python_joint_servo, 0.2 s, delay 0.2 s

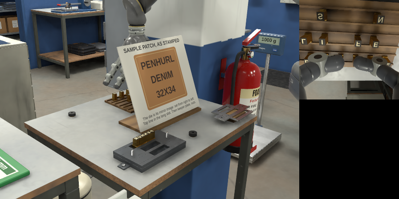R joints 37 55 0 70 -17 67 -108, 604 -406 77, -1 3 -100, 62 79 1, 13, tips 0 -19 158, 30 125 157, 0 17 161, -30 124 157. Torso joints 791. Base. Camera 418 760 446, 11 -93 -35, -99 -12 1
arm.servo_j([0.643, 0.963, -0.004, 1.215, -0.300, 1.161, -1.879])
arm.gripper.move(0.013)
arm.move_thumb(0.000, -0.019, 0.158)
arm.move_index(0.030, 0.125, 0.157)
arm.move_middle(0.000, 0.017, 0.161)
arm.move_ring(-0.030, 0.124, 0.157)
torso.move(0.791)
base.move(0.000, 0.000, 0.000)

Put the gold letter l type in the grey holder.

arm.servo_j([0.729, 0.950, -0.034, 1.269, -0.261, 1.085, -1.961])
arm.move_thumb(0.000, -0.020, 0.158)
